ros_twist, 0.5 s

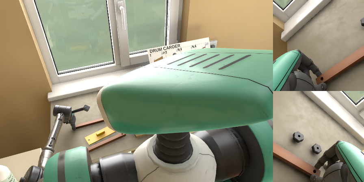R 645 0 869, 0 -1 -100, 100 -3 0, 5, tips 15 31 124, 16 59 125, 6 44 67, -10 40 59, -21 40 54. L 639 246 866, -1 1 -100, -100 0 1, 4, tips 15 -34 124, 16 -61 125, 6 -44 67, -9 -40 59, -21 -39 53. Base. Camera -217 135 1655, 77 -22 -59, -31 -95 -5

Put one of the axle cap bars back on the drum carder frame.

right_twist: {linear: {x: 0.003, y: -0.009, z: 0.154}, angular: {x: 0.00, y: 0.00, z: 0.00}}
right_gripper: {position: 0.000}
right_thumb: {thumb_x: 0.000, thumb_y: 0.000, thumb_z: 0.000}
right_index: {index_x: 0.000, index_y: 0.000, index_z: 0.000}
right_middle: {middle_x: 0.000, middle_y: 0.001, middle_z: -0.005}
right_ring: {ring_x: -0.001, ring_y: 0.002, ring_z: -0.002}
right_little: {little_x: -0.001, little_y: 0.003, little_z: -0.005}
left_twist: {linear: {x: -0.002, y: -0.010, z: 0.154}, angular: {x: 0.00, y: 0.00, z: 0.00}}
left_gripper: {position: 0.000}
left_thumb: {thumb_x: 0.000, thumb_y: 0.000, thumb_z: 0.000}
left_index: {index_x: 0.000, index_y: 0.000, index_z: 0.000}
left_middle: {middle_x: 0.000, middle_y: 0.000, middle_z: -0.005}
left_ring: {ring_x: -0.001, ring_y: -0.004, ring_z: -0.005}
left_little: {little_x: -0.001, little_y: -0.002, little_z: -0.002}
cmd_vel: {linear: {x: 0.000, y: 0.000}, angular: {z: 0.000}}
